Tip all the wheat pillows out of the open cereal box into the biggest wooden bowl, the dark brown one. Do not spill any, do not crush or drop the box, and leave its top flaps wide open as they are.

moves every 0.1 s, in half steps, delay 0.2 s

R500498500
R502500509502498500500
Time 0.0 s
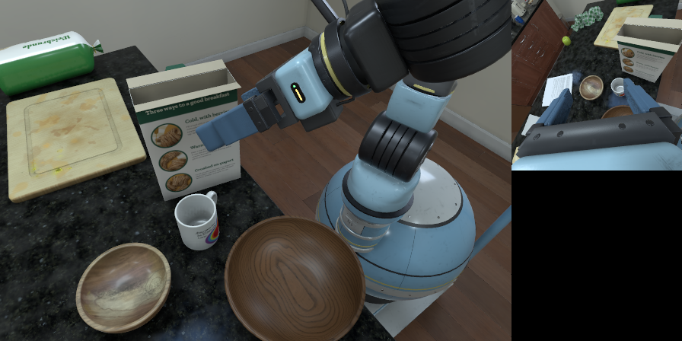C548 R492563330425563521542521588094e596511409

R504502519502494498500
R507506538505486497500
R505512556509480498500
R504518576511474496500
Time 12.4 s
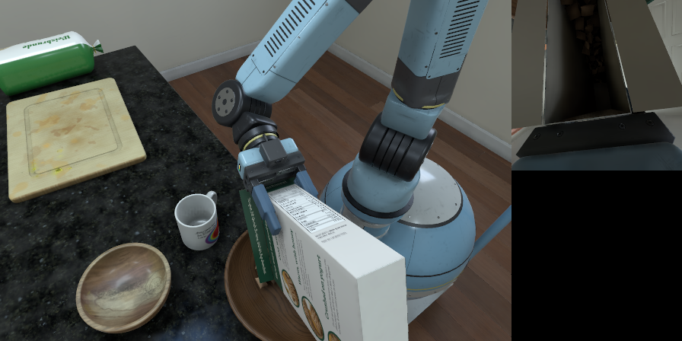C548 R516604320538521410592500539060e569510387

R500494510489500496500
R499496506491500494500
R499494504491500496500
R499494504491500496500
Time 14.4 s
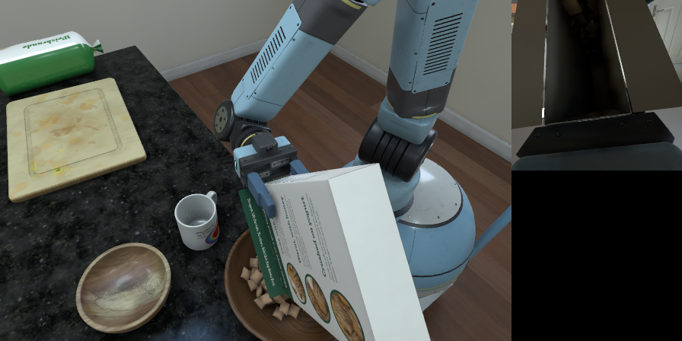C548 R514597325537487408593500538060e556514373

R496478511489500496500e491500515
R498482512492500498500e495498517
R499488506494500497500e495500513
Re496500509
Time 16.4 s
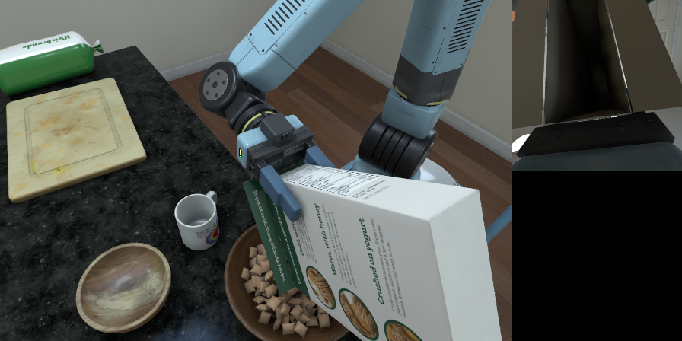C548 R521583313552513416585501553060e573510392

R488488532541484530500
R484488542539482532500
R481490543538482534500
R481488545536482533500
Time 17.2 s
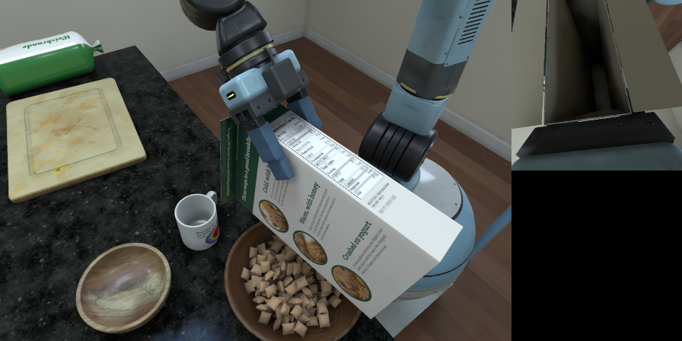C548 R515578328546577455569501573060e584510403

R476480550529478538500
R474480552529478540500
R472478552527478542500
R471478554525476541500
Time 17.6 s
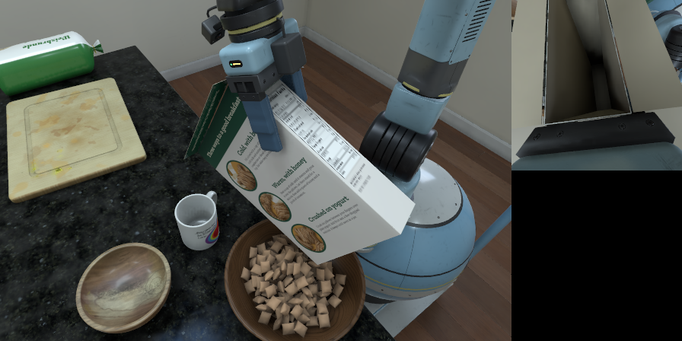C548 R510574338527594480556501583060e588510407

R471478554522474543500
R469484555520472543500
R467488557518472544500
R464498558514470543500
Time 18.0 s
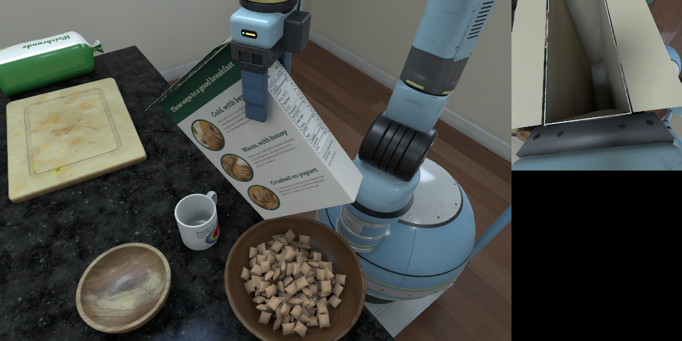C548 R503570349499600499541501591060e593511413

R464504558512470543500
R464510562510468541500
R463514564509464540500
R460516568503462539500e544534580
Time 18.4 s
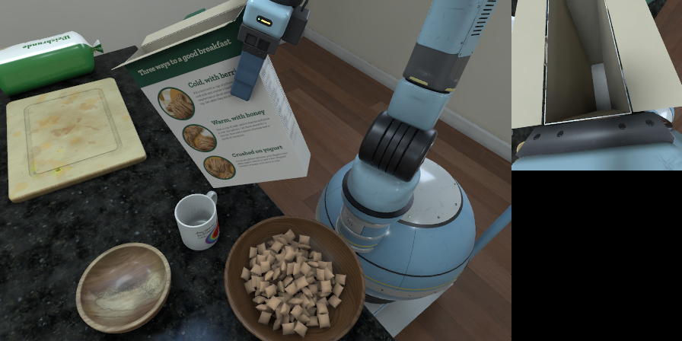C548 R495570361467594506521501598060e602514423

R460520570501460537500
R459522576498456530500
R461526578497456526500
R463538574496458520500
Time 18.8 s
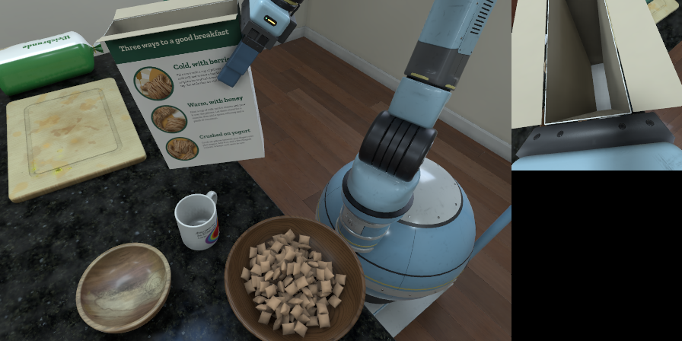C548 R487574375443582495493501600060e611521439

R472550562497464514500e477558610
R479570545499474506500e456562612
R486584528500484502500e453550587
R494594511500492502500e473520535
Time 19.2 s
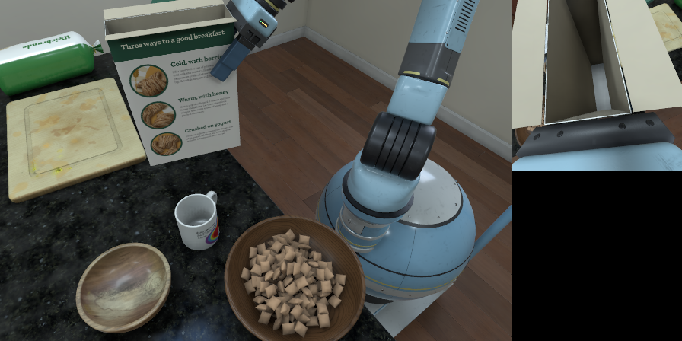C548 R479582389437574477466500594060e611532460

R499594504
R502584500
R502568500
R502548500
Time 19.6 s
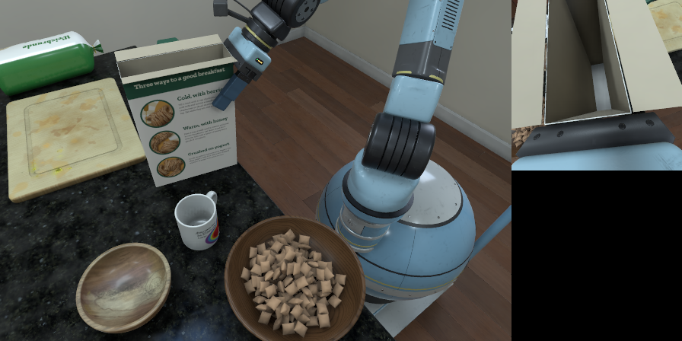C548 R478602391437573473461500592060e604537470

R502532500
R502520502
R502512502
hold
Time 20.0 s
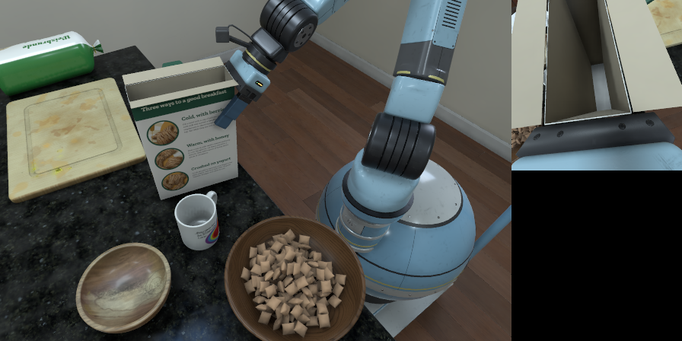C548 R478612391437573473461500592060e603533465

R500498500
R500498500
hold
hold
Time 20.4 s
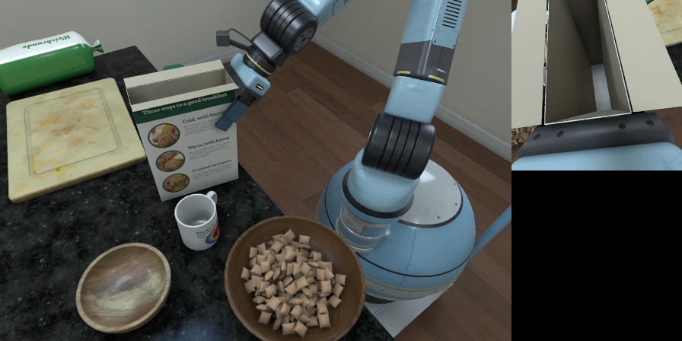C548 R478613391437573473461500592060e603532464

R500498500500500500534
hold
hold
hold
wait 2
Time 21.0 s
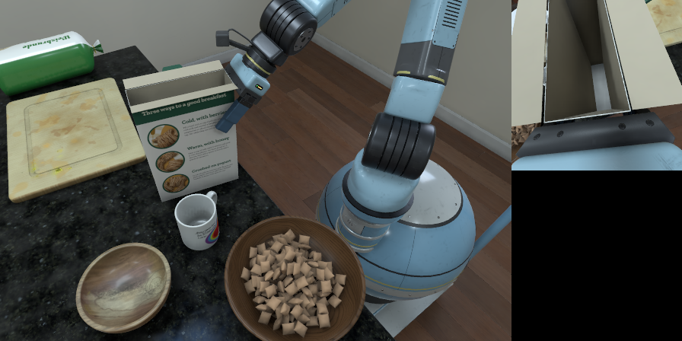C548 R478613391437573473461500592073e603532464

hold
hold
R506494503
R513486507
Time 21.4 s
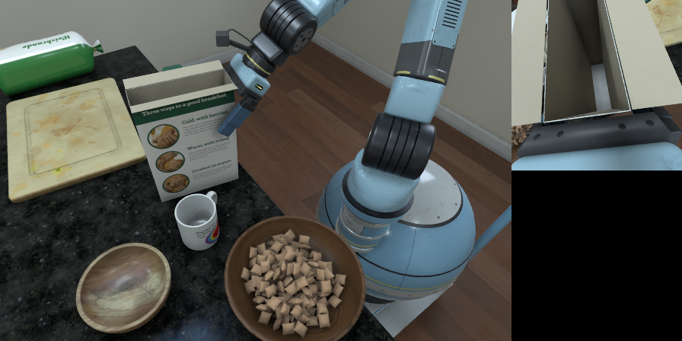C548 R478613391437573473461500592094e603532464

R522474510
R532462512
R543450519
R551442522
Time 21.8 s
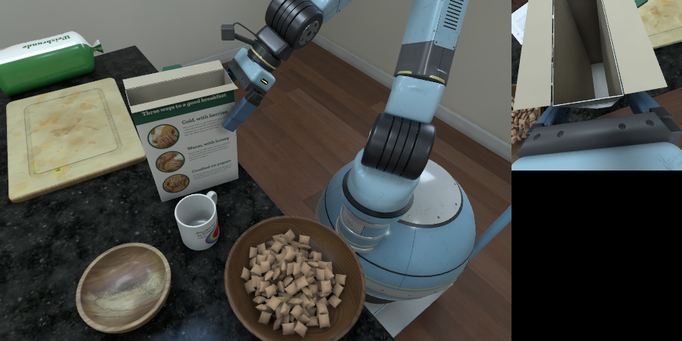C548 R481609393437573473461500592094e606535467

R555436523
R557430523
R555430523e526570556
R549432522e512564553
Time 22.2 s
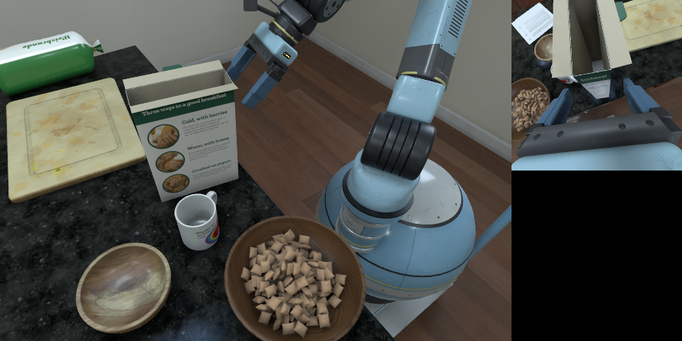C548 R492597397437573473461500592094e617547477

R539444518
R529458510
R515474505
hold
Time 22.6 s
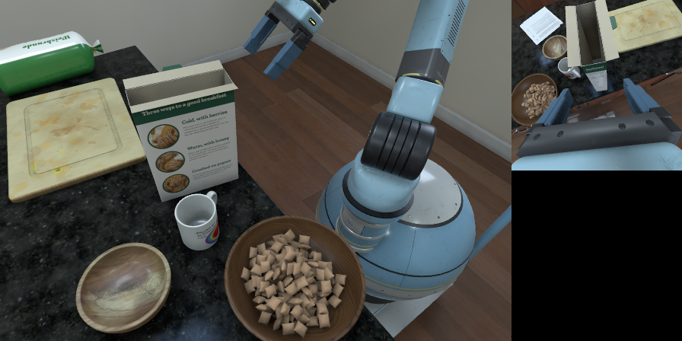C548 R502585401437573473461500592094e623560487

R502496500
hold
hold
hold
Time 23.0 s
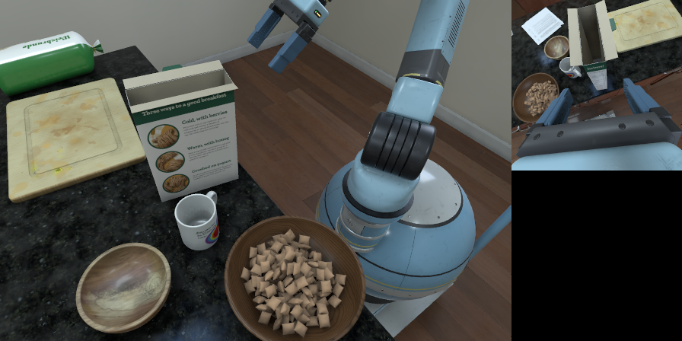C548 R503583402437573473461500592094e624561487

hold
hold
hold
hold
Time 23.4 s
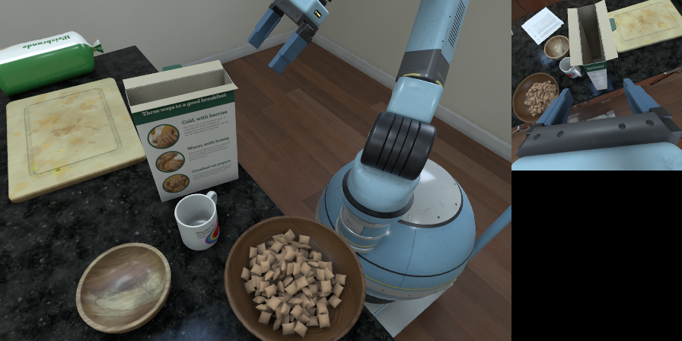C548 R503583402437573473461500592094e624561487

hold
hold
hold
hold
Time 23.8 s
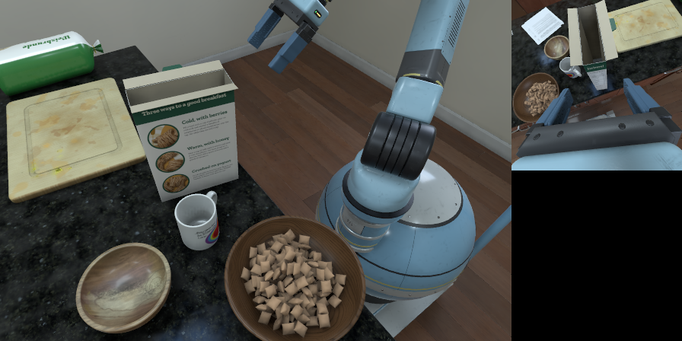C548 R503583402437573473461500592094e624561487

done
